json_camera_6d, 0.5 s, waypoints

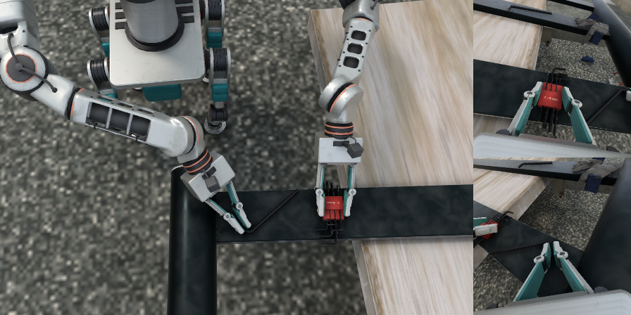R 10 156 1042, 50 77 40, -75 61 -25, 9. L 232 119 1053, 0 96 30, -100 0 1, 48. Camera 1071, -1 -39 -92
{"right": {"position": [0.010, 0.156, 1.042], "rotation": [0.441, 0.175, -0.880, -0.748, 0.614, -0.253], "gripper": 0.009}, "left": {"position": [0.232, 0.119, 1.053], "rotation": [-0.005, 0.295, -0.955, -1.000, 0.003, 0.006], "gripper": 0.048}}

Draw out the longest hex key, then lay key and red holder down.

{"right": {"position": [0.010, 0.156, 1.042], "rotation": [0.441, 0.175, -0.880, -0.749, 0.613, -0.253], "gripper": 0.025}, "left": {"position": [0.232, 0.119, 1.053], "rotation": [-0.005, 0.293, -0.956, -1.000, 0.003, 0.006], "gripper": 0.066}}
